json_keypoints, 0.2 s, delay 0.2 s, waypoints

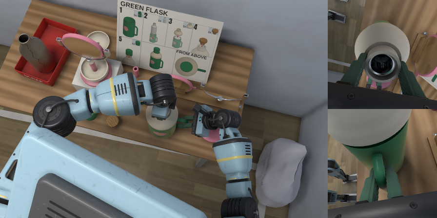R 515 -116 853, -6 72 -69, 100 8 0, 14. L 509 -37 984, 0 2 -100, 100 5 1, 55. Base. Camera 205 -124 2024, 28 7 -96, 25 -97 0
{"right": {"points": [522.1, -203.0, 935.2, 498.3, -117.3, 852.9, 531.9, -114.7, 852.7]}, "left": {"points": [508.7, -38.4, 1103.6, 546.5, -34.8, 983.8, 472.0, -38.3, 983.4]}, "base": [0.0, 0.0, 0.000]}

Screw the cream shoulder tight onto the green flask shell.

{"right": {"points": [522.4, -203.2, 934.6, 505.0, -116.8, 852.6, 525.4, -115.2, 852.5]}, "left": {"points": [508.4, -38.3, 1103.7, 541.4, -34.9, 983.9, 476.8, -38.0, 983.5]}, "base": [0.1, 0.4, 0.000]}
